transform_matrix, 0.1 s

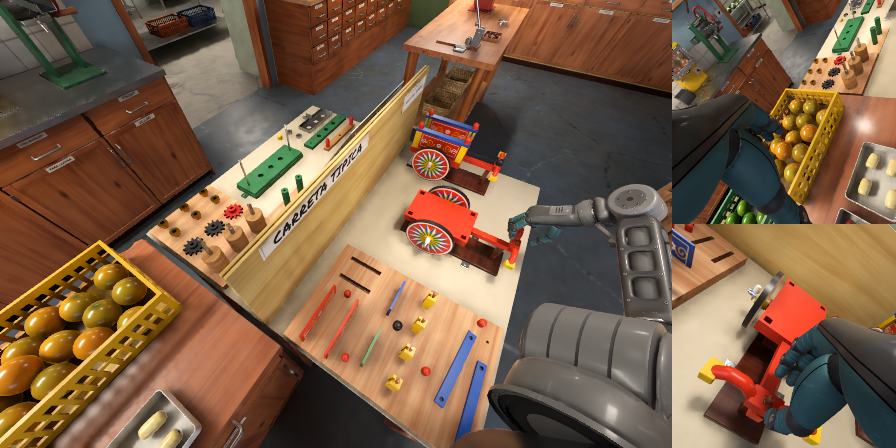R 73 -688 1007, 0 -1 -100, 98 17 0, 35, tips 15 22 124, 24 72 125, 6 71 125, -10 40 66. L 420 401 1341, 0 0 -100, -88 47 0, 96, tips 15 12 123, 21 -106 124, 4 -106 125, -13 -107 122. Base. Head -48 55. Camera 209 -54 1603, 39 -43 -81, -74 -67 0
right matrix: -0.173 0.985 0.004 0.073 0.985 0.173 -0.007 -0.688 -0.008 0.002 -1.000 1.007; gripper: 0.035; thumb: 0.015 0.022 0.124; index: 0.024 0.072 0.125; middle: 0.006 0.071 0.125; ring: -0.010 0.040 0.066
left matrix: -0.475 -0.880 -0.001 0.420 -0.880 0.475 -0.004 0.401 0.004 -0.001 -1.000 1.341; gripper: 0.096; thumb: 0.015 0.012 0.123; index: 0.021 -0.106 0.124; middle: 0.004 -0.106 0.125; ring: -0.013 -0.107 0.122
base: 0.000 0.000 0.000
head: -0.830 0.952

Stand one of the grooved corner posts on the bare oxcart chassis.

right matrix: -0.173 0.985 0.004 0.073 0.985 0.173 -0.005 -0.688 -0.006 0.003 -1.000 1.021; thumb: 0.016 0.023 0.124; index: 0.023 0.071 0.125
